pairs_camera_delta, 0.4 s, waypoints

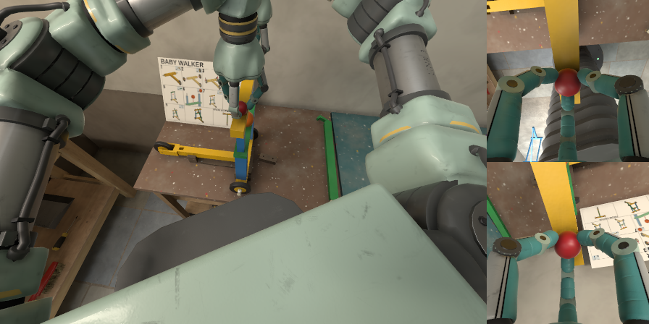R 23 -308 531, 0 51 86, -63 -66 40, 26, tips 0 -21 146, 18 10 146, -19 10 146. L -7 -129 424, 0 51 86, 96 -25 15, 27, tips 0 22 146, 19 -11 146, -18 -11 146. Base. Camera 742, 0 -51 -86

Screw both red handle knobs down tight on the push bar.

R: position x=+0 y=-1 z=-2 rotation rx=+0.1 ry=-0.1 rz=+0.0 grip=+2 thumb thumb_x=+0 thumb_y=-2 thumb_z=+0 index index_x=+1 index_y=+1 index_z=+0 middle middle_x=-1 middle_y=+1 middle_z=+0 | L: position x=+0 y=+0 z=-1 rotation rx=+0.0 ry=-0.1 rz=+0.0 grip=+3 thumb thumb_x=+0 thumb_y=+3 thumb_z=+0 index index_x=+1 index_y=-1 index_z=+0 middle middle_x=-2 middle_y=-1 middle_z=+0 | base forward=+0 left=+0 turn_left=+0.0
